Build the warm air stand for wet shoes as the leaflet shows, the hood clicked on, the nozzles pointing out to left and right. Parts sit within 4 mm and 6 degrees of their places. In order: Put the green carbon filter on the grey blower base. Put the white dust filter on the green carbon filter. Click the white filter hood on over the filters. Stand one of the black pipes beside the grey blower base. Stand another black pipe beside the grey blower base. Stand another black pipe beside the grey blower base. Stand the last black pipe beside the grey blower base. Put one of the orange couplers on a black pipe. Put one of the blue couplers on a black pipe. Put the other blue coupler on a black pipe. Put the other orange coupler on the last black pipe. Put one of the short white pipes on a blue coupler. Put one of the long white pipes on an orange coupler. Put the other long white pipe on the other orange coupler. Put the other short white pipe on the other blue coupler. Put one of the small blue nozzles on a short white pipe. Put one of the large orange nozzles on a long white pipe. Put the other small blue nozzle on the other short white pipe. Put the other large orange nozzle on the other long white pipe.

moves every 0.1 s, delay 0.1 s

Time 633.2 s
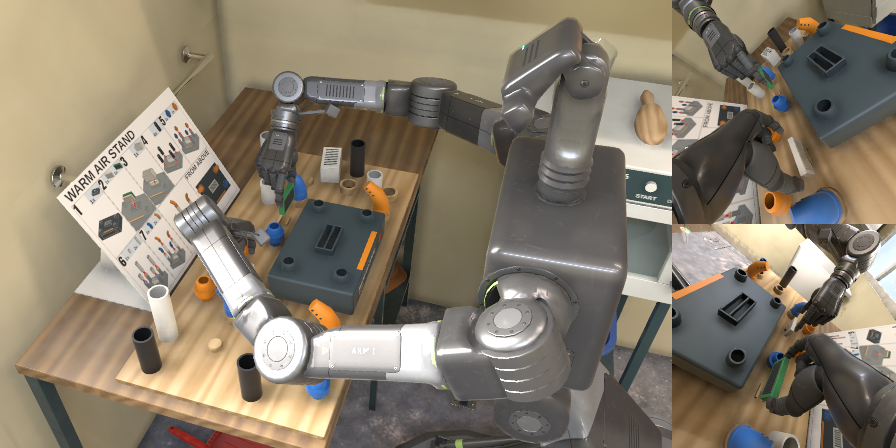C541 R471720534503600497471498404043t515507624i516586625m506544564r491541558l479541552e548674550 L451729486500600500472500404053t515500625i515407626m506457574r490460566l478461560e484690400

R528476458494500494500
R530483456494500494500m500501499r500502499
R529490457494500494500e515501506
R526495462495500494500e514500505
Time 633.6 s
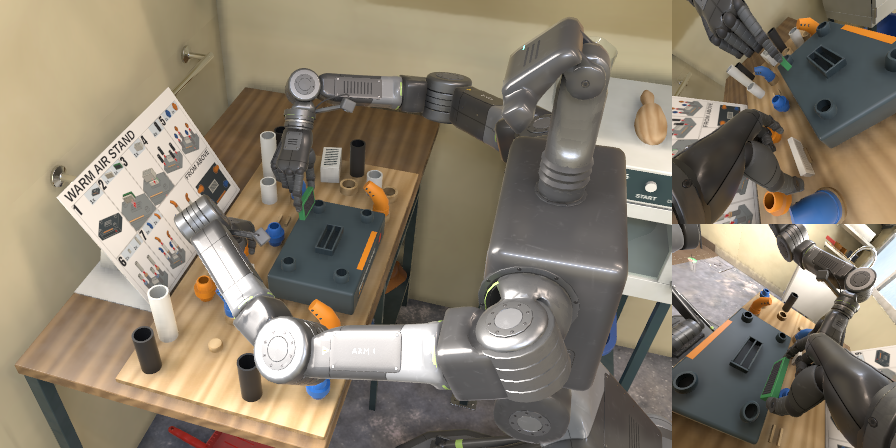C541 R483711517512599489471493405044t515507624i516586625m506545563r490542556l478541551e556673554 L451729486500600500472500404053t515500625i515407626m506457574r490460566l478461560e484690400

R520501469496500496500
R515506477
R508506488
R503504495
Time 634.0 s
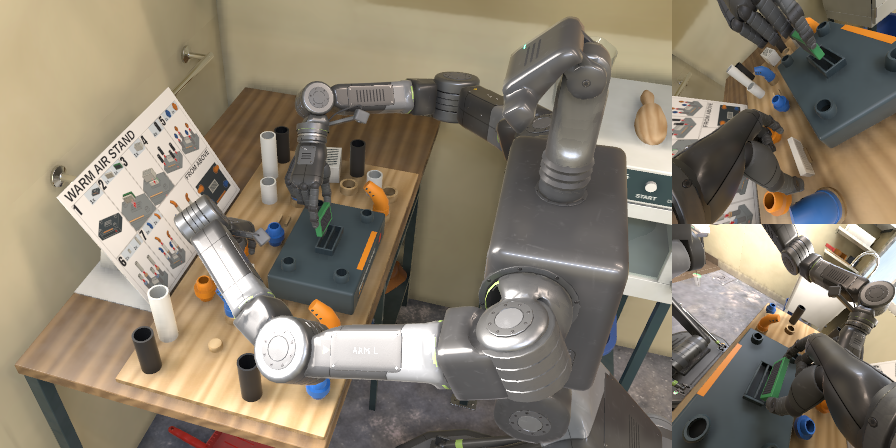C541 R490712506516598485470490405044t515507624i516586625m506545562r490543556l478541551e560674556 L451729486500600500472500404053t515500625i515407626m506457574r490460566l478461560e484690400

R501502498
R500500499
hold
hold
hold
